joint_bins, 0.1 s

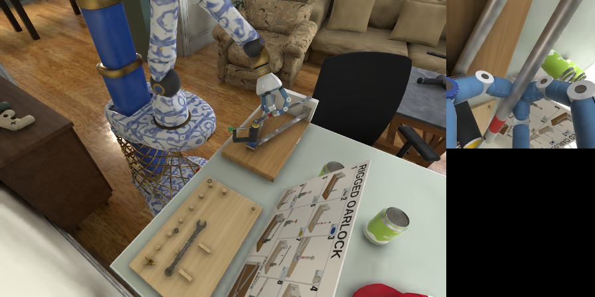R joints -11 4 21 130 -65 39 102, 481 98 900, 61 -27 -75, 71 -24 66, 5, tips 0 -18 132, 5 4 132, -5 4 132. Torso joints 394. Base. Camera 606 -550 1407, -32 59 -74, 87 49 2

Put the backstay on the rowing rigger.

128 128 128 128 128 128 128 3 128 123 131 134 131 134 123 131 134 128 128 128 128
